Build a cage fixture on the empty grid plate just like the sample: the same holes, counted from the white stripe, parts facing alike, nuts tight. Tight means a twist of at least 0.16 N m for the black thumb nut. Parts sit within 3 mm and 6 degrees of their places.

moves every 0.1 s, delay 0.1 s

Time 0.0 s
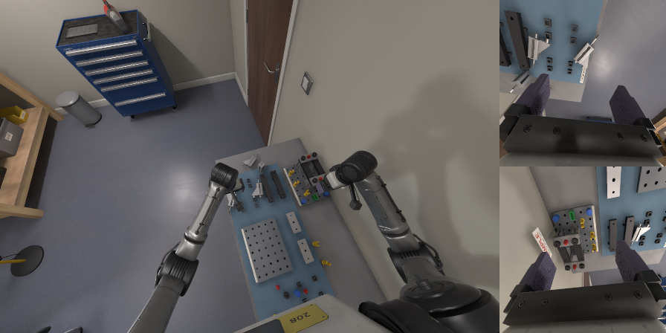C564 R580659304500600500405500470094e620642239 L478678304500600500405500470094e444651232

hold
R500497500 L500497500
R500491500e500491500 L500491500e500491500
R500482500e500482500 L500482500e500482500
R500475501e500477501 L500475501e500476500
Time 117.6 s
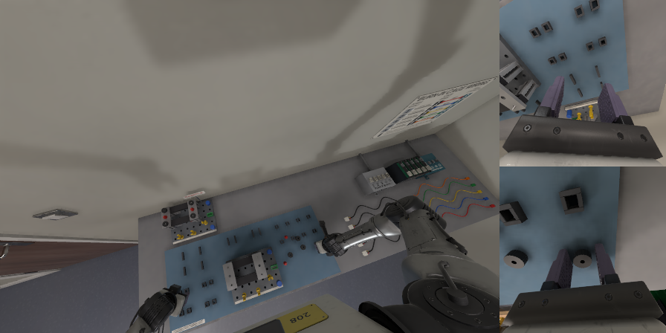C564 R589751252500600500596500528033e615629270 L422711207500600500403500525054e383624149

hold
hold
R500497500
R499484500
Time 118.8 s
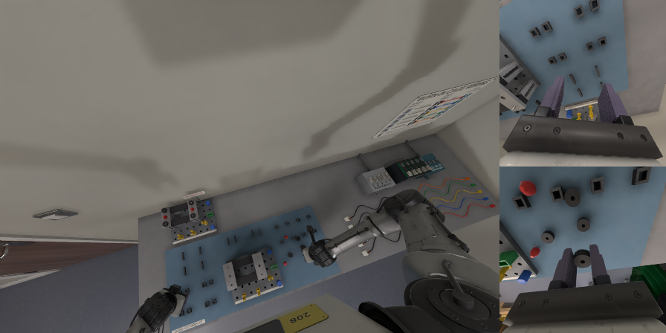C564 R563731244500600500596500528024e614627274 L422711207500600500403500525054e383624149

R446486481
R446486481
R446485481
R447485482
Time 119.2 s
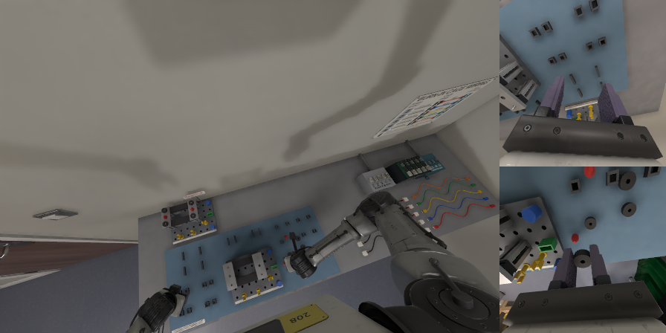C564 R541725236500600500596500528024e601636276 L422711207500600500403500525054e383624149

R447485481
R447485481
R447485481
R447485482
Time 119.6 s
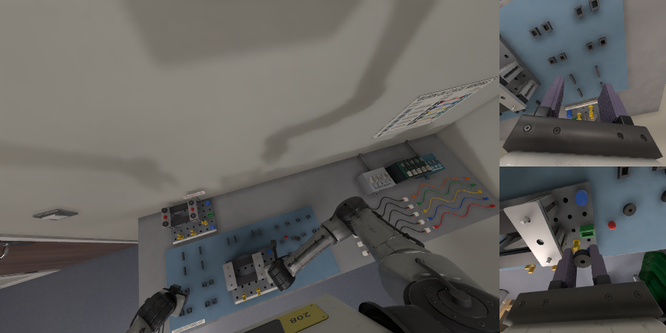C564 R519719229500600500596500528024e584645274 L422711207500600500403500525054e383624149

R447485481
R447485482
R447485482
R447485482
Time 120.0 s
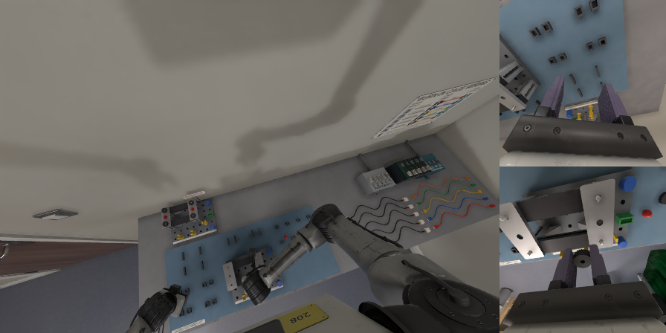C564 R497712221500600500596500528024e564652269 L422711207500600500403500525054e383624149

R449486482
R457495485
R468506489
R482515494
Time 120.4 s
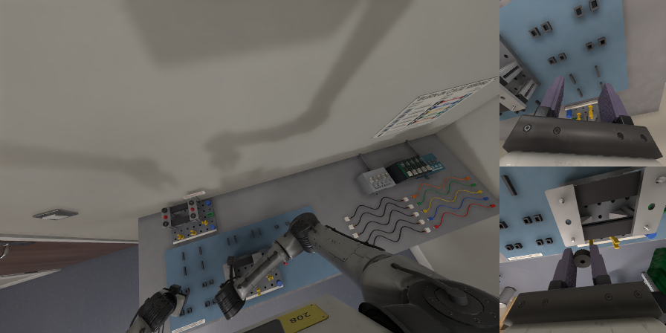C564 R477709214500600500596500528024e545654263 L422711207500600500403500525054e383624149

R492518497
R499513499
R500506500
hold
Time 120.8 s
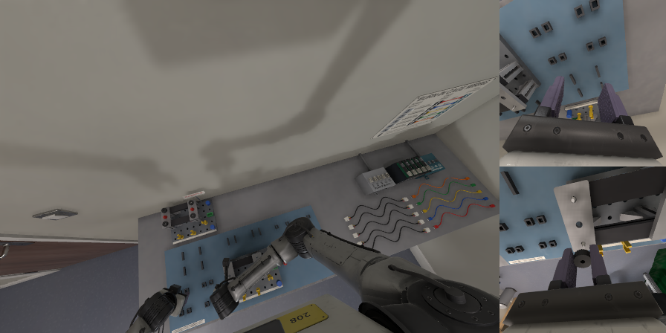C564 R474715213500600500596500528024e540655259 L422711207500600500403500525054e383624149

hold
hold
R501506500
R501512501
R501511500
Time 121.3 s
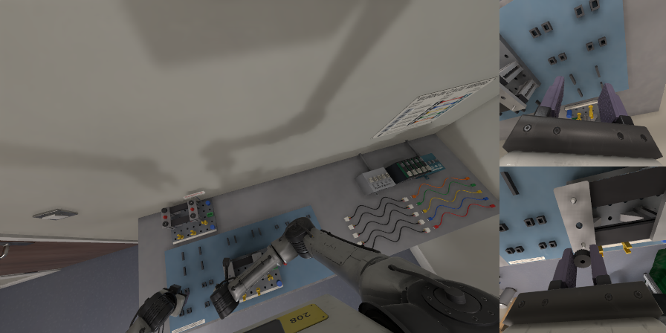C564 R474716213500600500596500528024e540655259 L422711207500600500403500525054e383624149

R501506500
R500505500
R500505500
R500505500
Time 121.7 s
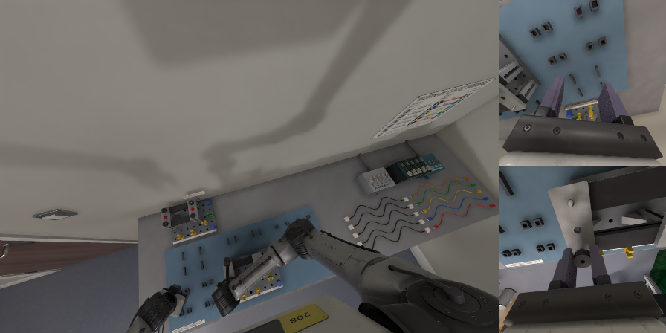C564 R474719214500600500596500528024e541655258 L422711207500600500403500525054e383624149

R500506500
hold
hold
hold
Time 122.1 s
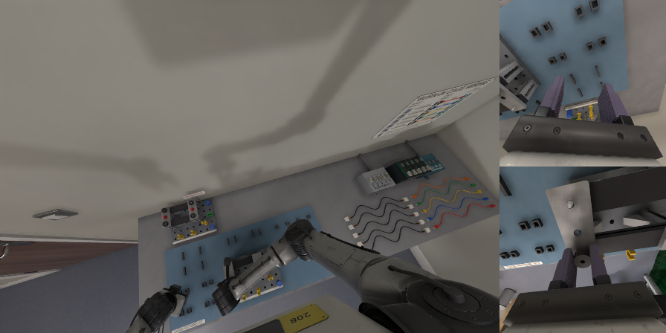C564 R474721213500600500596500528024e540655257 L422711207500600500403500525054e383624149

R500501500500500500512
hold
hold
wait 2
R500500500
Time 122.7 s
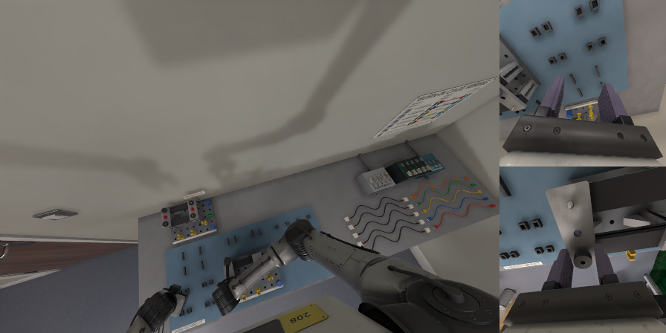C564 R474721213500600500596500528036e540655257 L422711207500600500403500525054e383624149

R500491500 L502495500500499500484
R500476500 L506485501500497500500
R508468504500498500504 L510483501500492500500
R522471510500495500500 L514489502500486500500
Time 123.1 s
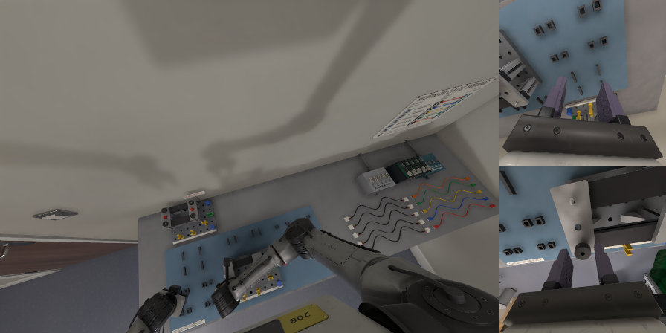C564 R474715213500600500596500529036e541655258 L424707208500600500403500522044e383623148

R538484515501492500500 L519498502500481500500
R547500519501489500500 L521502503500479500500
R551512521500487499500 L521502502500479500500
R552515522500487499500 L522502502500480500500
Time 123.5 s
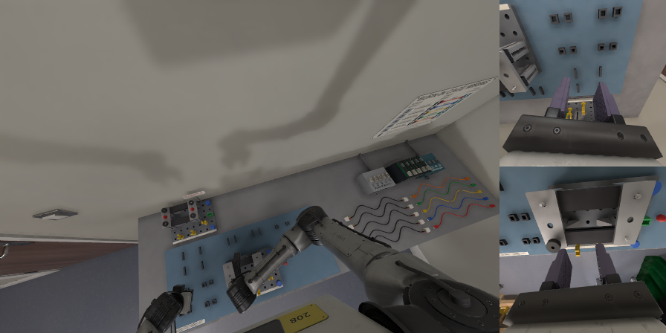C564 R490711220500600501591500541040e551652268 L431706208500600500400500495038e390628145

R552515521500487500500 L521503503500480500500
R552515521500487500500 L522503503500480500500
R551515522500487500500 L522503503500480500500
R551514521500488500500 L521503502500480500500
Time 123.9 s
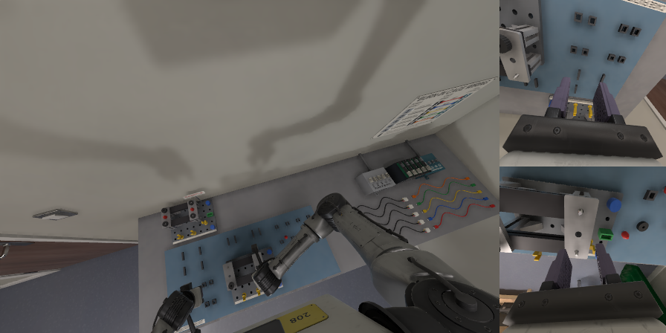C564 R511717228500600501582500557040e569646278 L440707209500600500406500467038e403635141

R552514521500488499500 L520503503500480500500
R551515521500488499500e543481506 L521503502499480500500
R551515521500487500500e545481501 L521502503500480500500
R552515520499487500500e547482496 L522502502500480500500
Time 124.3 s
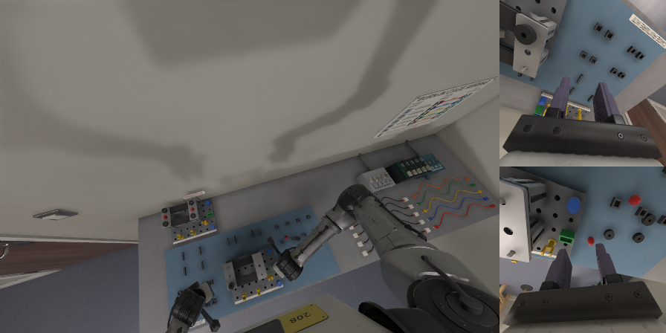C564 R533723237500600500571499571040e585638283 L449708211500600499419500441038e417641138

R551514521500487500500e547482492 L522503502500480500500
R551514521500488500500e543481491 L522503503500480500500
R549518519500488500500e530482495 L521502503500480500500
R544525519500489500500e521489493 L520502503500480501500
